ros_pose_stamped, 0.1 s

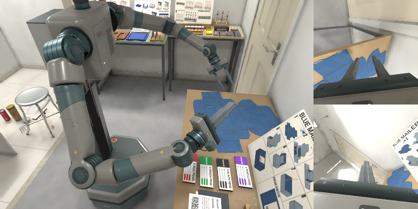R 688 -241 1110, 62 74 25, 48 -11 -87, 0. L 768 285 852, 54 -36 -76, 83 15 53, 51. Base. Camera 540 -838 1590, -16 75 -64, 98 18 -4
right_pose: {position: {x: 0.6879, y: -0.2411, z: 1.1105}, orientation: {x: -0.607, y: 0.074, z: -0.433, w: 0.663}}
right_gripper: {position: 0.0000}
left_pose: {position: {x: 0.7685, y: 0.2849, z: 0.8524}, orientation: {x: 0.650, y: 0.675, z: 0.062, w: 0.344}}
left_gripper: {position: 0.0515}
base: {forward: 0.0000, left: 0.0000, turn_left: 0.000}

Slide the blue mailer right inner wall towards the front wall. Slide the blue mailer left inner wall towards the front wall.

right_pose: {position: {x: 0.7191, y: -0.2036, z: 1.0566}, orientation: {x: -0.715, y: -0.060, z: -0.428, w: 0.549}}
right_gripper: {position: 0.0001}
left_pose: {position: {x: 0.7684, y: 0.2851, z: 0.8525}, orientation: {x: 0.650, y: 0.675, z: 0.061, w: 0.344}}
